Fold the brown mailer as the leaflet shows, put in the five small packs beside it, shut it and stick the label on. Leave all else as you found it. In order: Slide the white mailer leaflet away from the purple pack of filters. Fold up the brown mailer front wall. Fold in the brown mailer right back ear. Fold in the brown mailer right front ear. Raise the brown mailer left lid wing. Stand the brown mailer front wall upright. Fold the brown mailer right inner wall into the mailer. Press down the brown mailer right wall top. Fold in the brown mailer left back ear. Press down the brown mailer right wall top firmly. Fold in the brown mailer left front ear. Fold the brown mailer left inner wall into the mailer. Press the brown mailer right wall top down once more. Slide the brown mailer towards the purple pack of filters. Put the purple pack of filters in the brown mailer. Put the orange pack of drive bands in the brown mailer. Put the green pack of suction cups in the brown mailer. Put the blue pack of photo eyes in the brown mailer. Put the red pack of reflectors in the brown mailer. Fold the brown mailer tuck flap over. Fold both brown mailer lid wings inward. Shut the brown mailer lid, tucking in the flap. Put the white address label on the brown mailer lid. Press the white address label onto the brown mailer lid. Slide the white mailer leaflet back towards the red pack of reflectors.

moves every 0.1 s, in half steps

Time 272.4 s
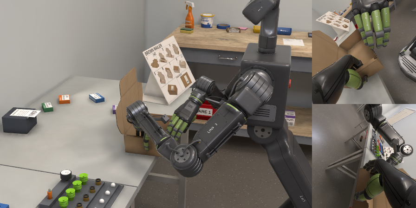C522 R526698665466594509456493410082t515498624i521596625m504596625r485598622l473595607e581692740 L494709654500600501476501403005t515460621i521441624m505440624r488440621l472440609e526679572

R477458551494496500500
R484470574483490499500
R487478589473488500500 Lm500505498l500501500
R488482593471486500500e579466577
R486482594471486500500e573466562
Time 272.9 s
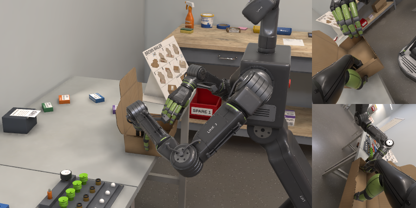C522 R521690684467594490464478409083t515498624i521596625m504596625r487596622l473595607e591683758 L494709654500600500476500403005t515460621i521441624m505440624r488440621l472440609e526679572

R486482592471486500500e560468547
R484484592468486499500e545474532
R484484592468486499500e528486519
R488486579474494495500
R491494555479506485500
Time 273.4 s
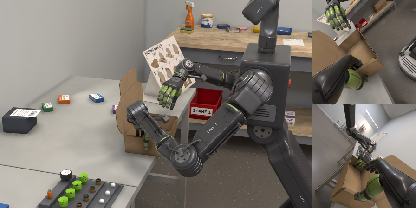C522 R516685708471588461473454416083t515498624i521596625m504596625r487596622l473595607e602677766 L494709654500600500476500403005t515460621i521441624m505440624r488440621l472440609e526679572

R494502537484516475500
R495504533486518473500
R494502535486520473500
R494502535486520473500
R494504535486518473500
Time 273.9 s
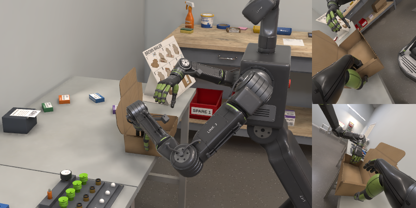C522 R514686718485587452448452429083t515498624i521596625m504596625r487596622l473595607e603675768 L494709654500600500476500403005t515460621i521441624m505440624r488440621l472440609e526679572

R494504535484518474500
R494504535484520475500
R494504537486520475500
R496504537486520473500
R494504535486520473500
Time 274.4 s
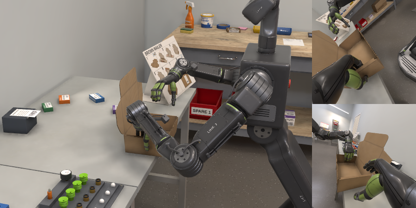C522 R513688728497581442425459447083t515498624i521596625m504596625r487596622l473595607e604673769 L494709654500600500476500403005t515460621i521441624m505440624r488440621l472440609e526679572

R494504535486518473500
R494504535484518475500
R496504537484520475500
R496504537486520473500
R490504530486518473500
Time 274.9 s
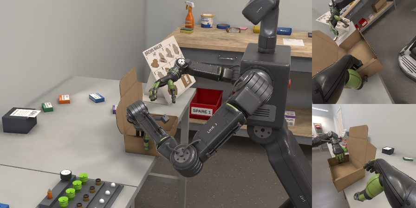C522 R511689736504573432410472465083t515498624i521596625m504596625r487596622l473595607e603671771 L494709654500600500476500403005t515460621i521441624m505440624r488440621l472440609e526679572

R480504516486518475500
R475504507487518477500
R475504505486520475500
R475504507486520475500
R475506507486518475500
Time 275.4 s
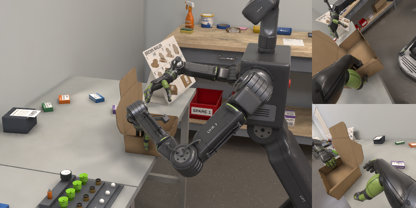C522 R504690740508561421401495486083t515498624i521596625m504596625r487596622l473595607e598670770 L494709654500600500476500403005t515460621i521441624m505441624r488440621l472440609e526679572

R475504507484518475500
R475504505484518475500
R475504507486520475500e481490499
R477504507486520475500e482490501
R474506491487518477500
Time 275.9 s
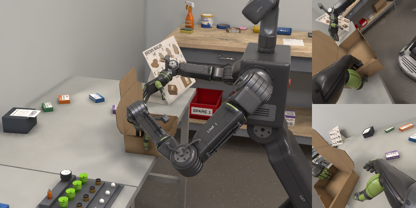C522 R497691742506547412402518503083t515498624i521596625m504596625r487596622l473595607e593669770 L494709654500600500476500403005t515460621i521441624m505441624r488440621l472440609e526679572

R472510460487516477500
R468508443487516479500
R469510436487518479500
R475506451490514482500
R489500476
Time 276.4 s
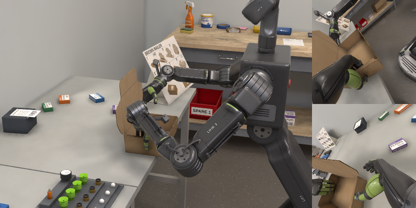C522 R489694729501536407409539514083t515498624i521596625m504596625r487596622l473595607e587671767 L494709654500600500476500403005t515460621i521441624m505441624r488440621l472440609e526679572

Lt503487496i499508498m500505498r500501500
hold
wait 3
R504498499
hold
R502498499
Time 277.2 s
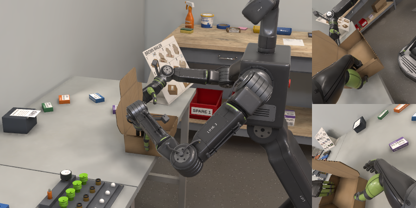C522 R489694729501536407409540514083t515498624i521596625m504596625r487596622l473595607e587671767 L494709654500600500476500403005t516461622i520441624m505441624r488440621l472440609e526679572

hold
hold
R503504482
R502512466
R502516458500502500500
R503514460
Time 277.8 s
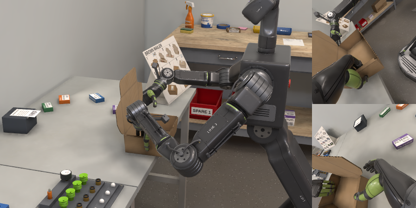C522 R489696724500536407409540515083t515498624i521596625m504596625r487596622l473595607e588673766 L494709654500600500476500403005t516461622i520441624m505441624r488440621l472440609e526679572

R502516466
R502518472
R501518483
R500516494
R500516500 L503506495
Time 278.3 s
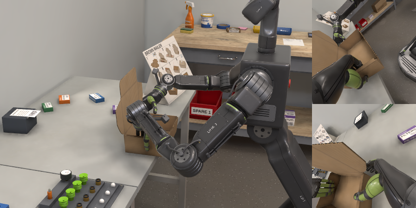C522 R489701718500536407409540515083t515498624i521596625m504596625r487596622l473595607e588676763 L494709654500600500476500403005t516461622i520441624m505441624r488440621l472440609e526679572

R502516499 L502506491
Lt502485494i500509497m500506497l500502500
R503506497t494503500
Rt492504500
Rt491505501
Rt493511501i500493500m500494500r500494500l500494502
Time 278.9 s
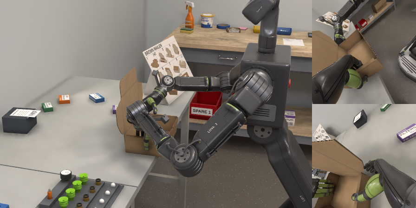C522 R489703718500535406410540515086t520495624i521596625m504596625r487596622l473595607e588676763 L494709654500600501476501403004t515460622i520441625m504440624r488440621l472441610e526679572

R505504496t494516500i500487500m500488500r500488500l500487502
R507502496t495514500i500487500m500488500r500488500
R507502496t494514500i500494500m500489500r500489500l499498499
R505502496t494514500i500495500m500495500r500495500l499499499
R508502498t494508501i500497500m500499500r500499500l500497500
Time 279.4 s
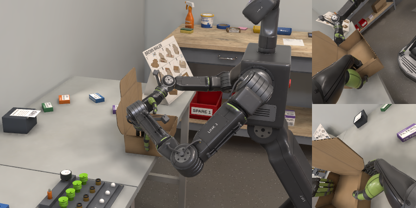C522 R490702718500535406410540515066t521502624i521582625m504584626r487583622l473583609e589676763 L494709653500600501476501403004t515460622i520441625m504440624r488440621l472441610e526679572

R510502497t495517500i500493500m500496499r500498500
R509502495t496527499i500489499m500493499r500497500
R511500495t496529497i500487498m500491498
R511500495t495529496i499486498m500490498l500498500
R511500495t495526496i499486498m500489498l500496500
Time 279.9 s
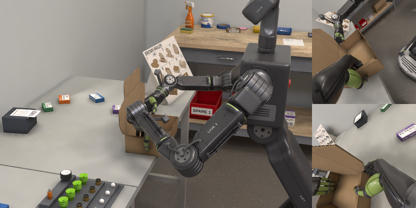C522 R492702718500535406409540515050t523515624i521576625m504582625r487584622l473579609e590676764 L494709653500600500476501403004t516460622i520441625m504440624r488440621l472441610e526679572

R509502495t494520497m500489499l500494500
R509502495t493513498i500490499r501498500l500494500
R509504495t493507499i500494499m500492499
Rt492504500i501496500m500494500
Rt492502500i500497500l500499500
